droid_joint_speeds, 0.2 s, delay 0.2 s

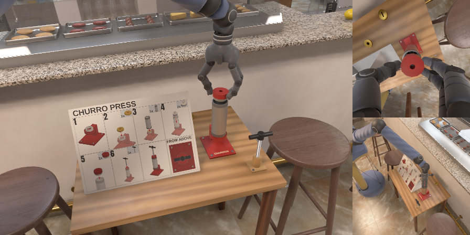R joints -23 132 -56 73 -6 55 -126, 402 -1088 269, -1 1 -100, -60 -80 0, 47, tips 0 -35 176, 15 35 178, -15 34 178. Torso joints 639. Base. Camera -351 -673 758, 78 -25 -57, -34 -94 -5

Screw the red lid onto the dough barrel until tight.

[-0.02, -0.02, 0.02, -0.01, 0.00, -0.02, 0.01, 0.79, 0.000, 0.000, 0.000, 0.000, 0.000, 0.000, 0.000, 0.000, 0.000, 0.000, 0.000, 0.000, 0.00]
